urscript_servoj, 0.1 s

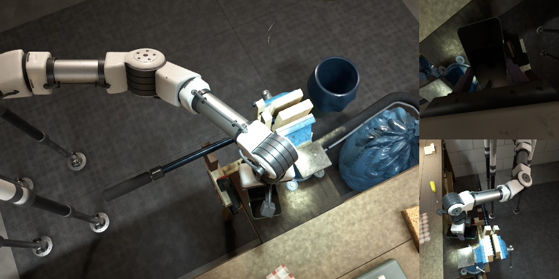R joints 14 80 63 63 -68 -108 -146, 719 -441 92, 1 -2 -100, -96 27 -1, 70. Torso joints 639. Camera 535 -547 955, 13 28 -95, 90 -43 0
servoj([0.2525, 1.3923, 1.0948, 1.1062, -1.1797, -1.8795, -2.5471])
rq_move(92)
set_torso([0.639])

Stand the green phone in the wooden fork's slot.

servoj([0.1726, 1.4397, 1.0634, 1.2153, -1.2706, -1.8492, -2.6081])
rq_move(115)
